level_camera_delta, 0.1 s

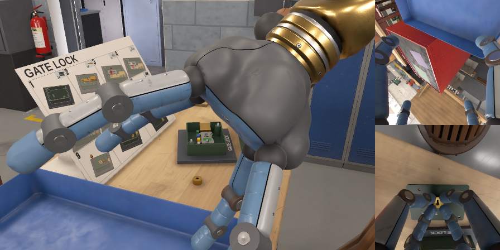R 200 400 787, 0 100 0, -74 0 -68, 18, tips 0 -19 177, 20 -1 178, 0 19 177, -17 1 176. L -45 184 225, -72 64 -25, 53 75 40, 195, tips 0 110 179, 110 0 179, 0 -110 179, -110 0 179. Base. Camera 1274, -1 42 91, 100 2 0

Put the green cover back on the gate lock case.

R499484500500500500482t500515492i477501486m500478486r519500488 L500500500t500500500m500500500 B500500500
